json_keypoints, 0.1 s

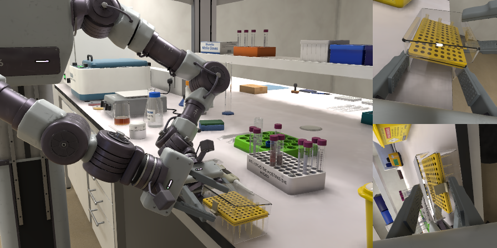R 550 308 959, 21 85 -48, 3 -50 -87, 48. L 504 345 918, 95 4 -31, 4 -100 0, 82. Camera 1118 -27 1269, -88 42 -23, 43 90 -1
{"right": {"points": [524.6, 206.1, 1017.4, 548.7, 325.0, 988.7, 550.6, 291.3, 930.2]}, "left": {"points": [389.4, 340.3, 954.4, 505.6, 293.6, 917.9, 501.5, 395.9, 917.6]}}

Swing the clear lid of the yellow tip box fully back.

{"right": {"points": [524.9, 207.3, 1029.9, 548.8, 327.9, 1006.4, 550.4, 294.1, 943.4]}, "left": {"points": [389.3, 340.2, 954.7, 505.4, 295.9, 918.0, 501.5, 393.4, 917.7]}}
